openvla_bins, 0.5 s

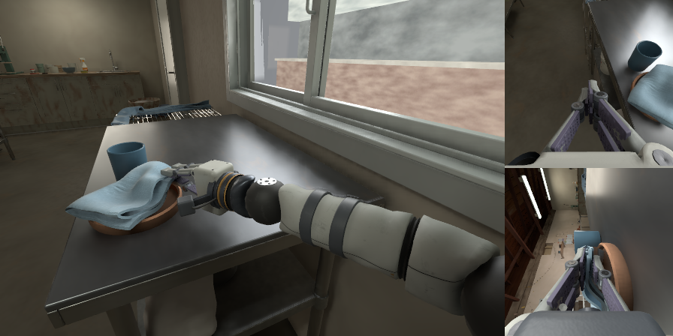R -158 16 497, -79 -15 60, 10 93 36, 10. L -447 -18 329, -18 33 93, 97 -11 22, 0. Head 21 25. Camera 285, 0 -90 -43

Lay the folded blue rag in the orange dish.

135 136 133 117 136 114 12 128 128 128 128 128 128 0 128 128
